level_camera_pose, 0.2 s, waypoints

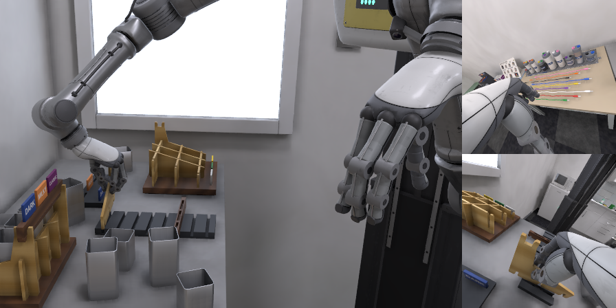R -291 464 1113, -1 98 20, 100 1 2, 1, tips 17 42 135, 27 58 136, 6 60 135, -11 44 64. L 172 188 469, 0 100 0, 75 0 66, 104, tips 9 10 133, 25 -112 135, 6 -113 135, -11 -113 131. Base. Camera 560, 1 31 95, 100 -4 0
R427616528499598520600501502001t500500500i500500500m500500500r500500500 L543547367500600500575500566104t500500500i500500500m500500500r500500500 B500500500

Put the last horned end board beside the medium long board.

R429608532497598520599501512000t502515495i497492497m500494497r500501497
